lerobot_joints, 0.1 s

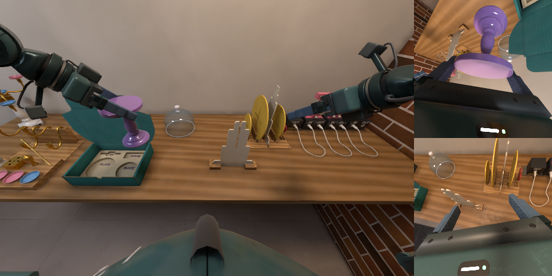R joints 51 74 -22 128 -101 79 27, 453 -286 324, 67 24 -70, 34 -94 0, 110. L joints 97 72 -72 116 105 -71 -3, 457 232 336, 43 -49 -76, 75 66 1, 109. Torso joints 408. Base. Head 0 41. Camera 114 1 523, 75 0 -66, 0 -100 0
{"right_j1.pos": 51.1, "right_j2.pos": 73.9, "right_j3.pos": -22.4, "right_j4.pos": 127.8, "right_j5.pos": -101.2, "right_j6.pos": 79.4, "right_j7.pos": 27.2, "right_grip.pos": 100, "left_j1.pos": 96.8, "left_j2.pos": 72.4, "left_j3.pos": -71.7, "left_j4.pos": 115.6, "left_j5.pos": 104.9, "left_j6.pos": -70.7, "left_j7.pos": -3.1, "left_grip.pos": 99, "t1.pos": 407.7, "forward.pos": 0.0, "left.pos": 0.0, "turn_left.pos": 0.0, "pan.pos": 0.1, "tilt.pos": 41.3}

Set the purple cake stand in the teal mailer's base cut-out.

{"right_j1.pos": 51.1, "right_j2.pos": 73.9, "right_j3.pos": -22.4, "right_j4.pos": 127.9, "right_j5.pos": -101.2, "right_j6.pos": 79.4, "right_j7.pos": 27.2, "right_grip.pos": 100, "left_j1.pos": 96.8, "left_j2.pos": 72.5, "left_j3.pos": -71.7, "left_j4.pos": 115.6, "left_j5.pos": 104.9, "left_j6.pos": -70.7, "left_j7.pos": -3.1, "left_grip.pos": 93, "t1.pos": 407.8, "forward.pos": 0.0, "left.pos": 30.4, "turn_left.pos": 0.0, "pan.pos": 0.1, "tilt.pos": 41.3}
